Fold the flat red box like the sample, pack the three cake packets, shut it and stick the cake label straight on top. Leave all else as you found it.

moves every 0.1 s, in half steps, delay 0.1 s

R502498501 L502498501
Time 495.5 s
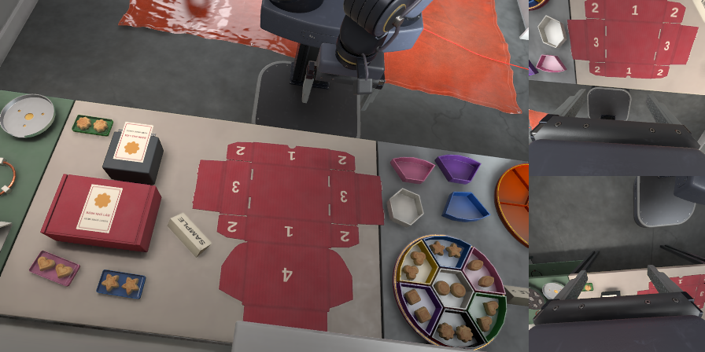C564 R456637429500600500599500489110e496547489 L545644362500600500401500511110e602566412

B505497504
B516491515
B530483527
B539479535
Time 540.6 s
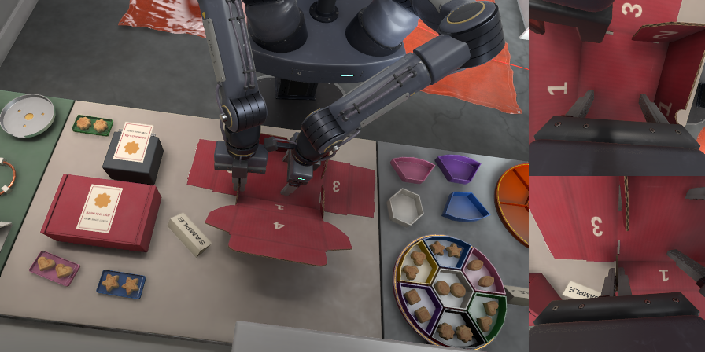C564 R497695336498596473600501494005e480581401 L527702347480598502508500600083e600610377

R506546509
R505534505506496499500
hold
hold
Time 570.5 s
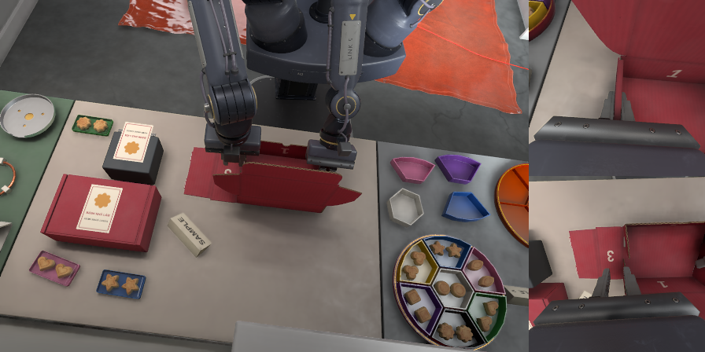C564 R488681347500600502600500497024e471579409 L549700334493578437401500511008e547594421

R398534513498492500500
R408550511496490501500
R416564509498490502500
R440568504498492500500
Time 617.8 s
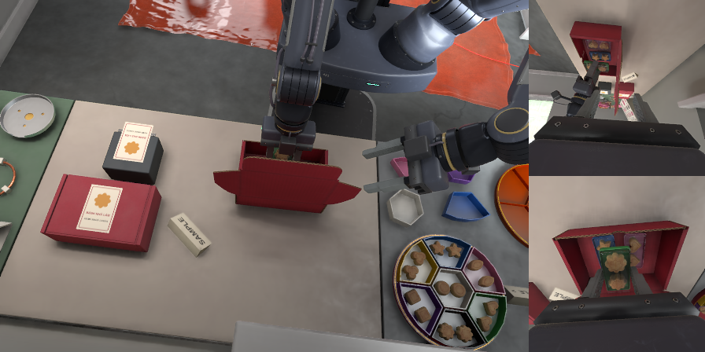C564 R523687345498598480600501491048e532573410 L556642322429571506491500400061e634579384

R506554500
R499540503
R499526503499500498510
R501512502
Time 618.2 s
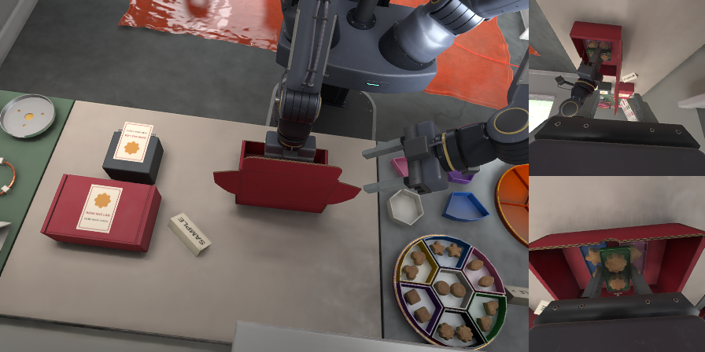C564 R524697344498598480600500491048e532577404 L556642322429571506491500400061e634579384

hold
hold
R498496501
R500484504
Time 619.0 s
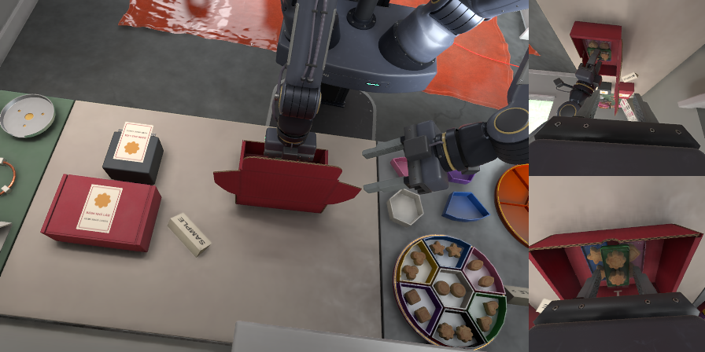C564 R524694345498598479600500491058e532575407 L556642322429571507491500400061e634579384

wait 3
R498500501
hold
R499500503
hold
hold
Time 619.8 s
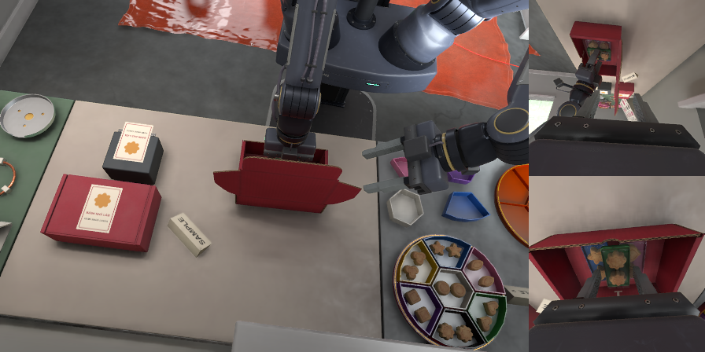C564 R524694345498598479600500491058e531575406 L556642322429571507491500400061e634579384

hold
R500478504
R498458510e507480527
R488452514500502500500e501478532
R480456515501506497500e486480528
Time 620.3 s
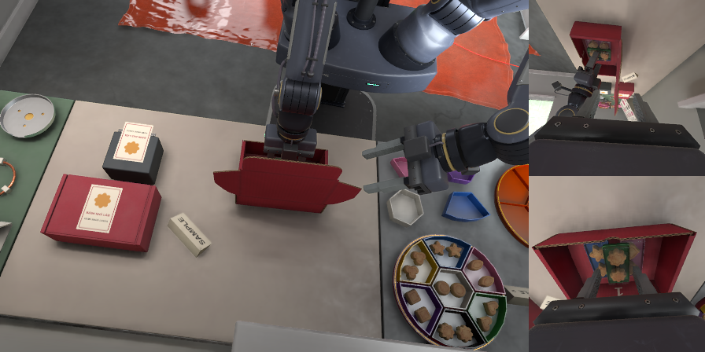C564 R524688346498598479600500491058e532572412 L556642322429571507491500400061e634579384

R469464513506516489500e469486519
R462470512509524481500
R457476512510528478500
R455478512510530478497
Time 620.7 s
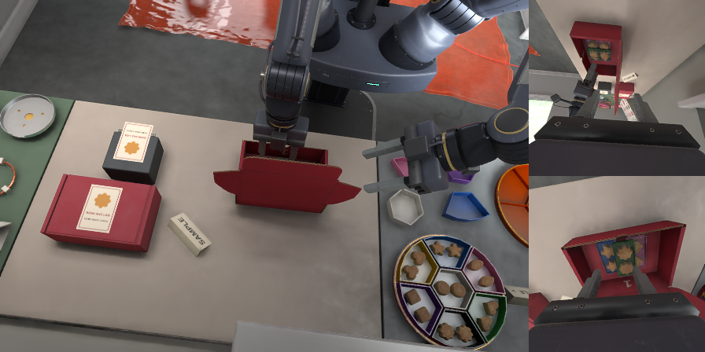C564 R517681349505599484597491478058e524570415 L555642322429571507491500400061e634579384

R453482513510530476500
R454484510510528476500
R453486511510528478500
R454486510510528478500
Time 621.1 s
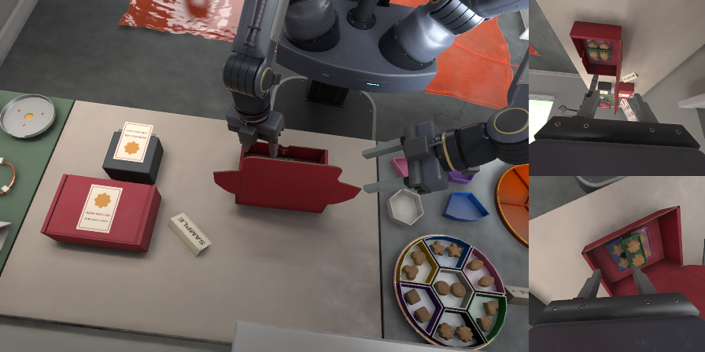C564 R506677351519597489587478456055e515571415 L555642322429571506491500400061e634579384

R452484509510530478500
R453484507510530478500
R454488504509528479500
R452488500510528478500
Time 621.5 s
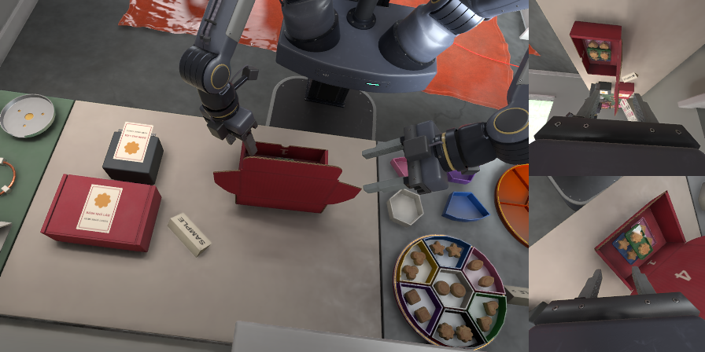C564 R496674352533594490570469436055e507574414 L555642322429571506491500400061e634579384

R452490494510528478500
R452490490510530478500
R456492484509528479500
R458494478509528479500
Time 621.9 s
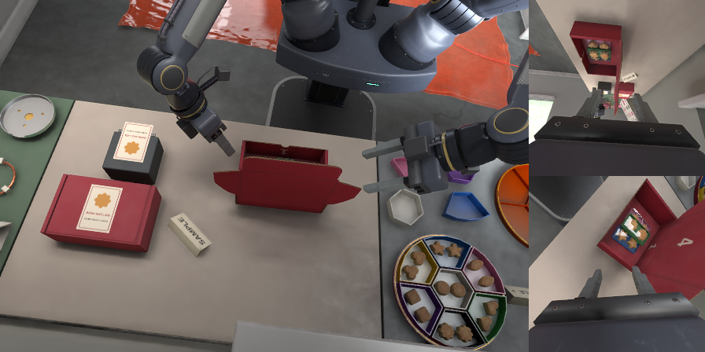C564 R486672351546588489549465420055e500581410 L555642322430571506491500400061e634579384

R462496472510530478500
R467496468510530476500
R472496464508528477500
R475494461509528479500
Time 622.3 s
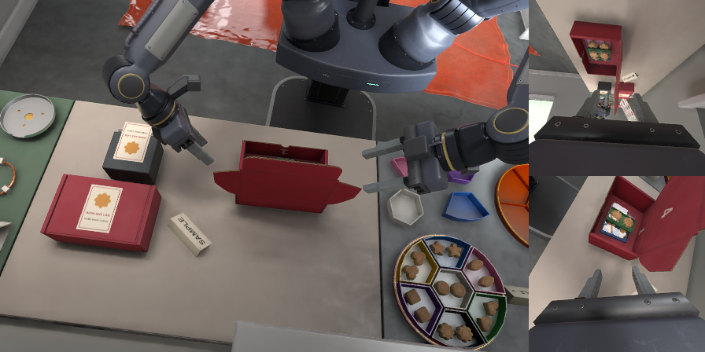C564 R477672344557580484524465410055e492592404 L555642322430571506491500400061e634579384

R482494458510528478500
R487494453510530478500
R492496451509530479500
R497494451509530479500
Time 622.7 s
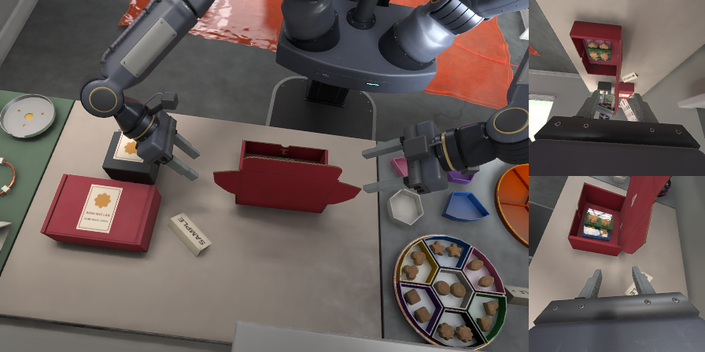C564 R473671334565572477499470404055e486602400 L555642322430571506491500400061e634579384

R500494452508528477500
R499494451510530476500
R501496452510530478500
R505496455509530479500
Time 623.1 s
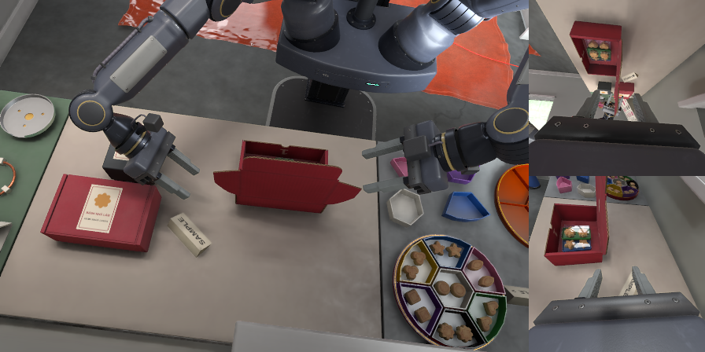C564 R472670323571563467474480406055e483612397 L555642322430571506491500400061e634579384

R513498458509530479500
R520498465509528479500
R526500478510528478500e514488496
R527502491509528479500
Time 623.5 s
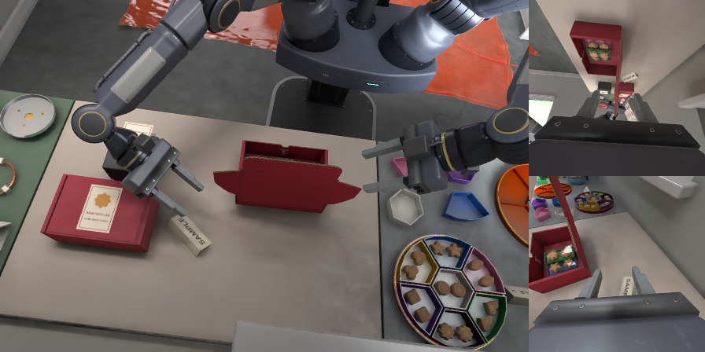C564 R475670315572554456452493413055e483612396 L555642322430571507491500400061e634579384

R518502501505518487500
hold
hold
hold
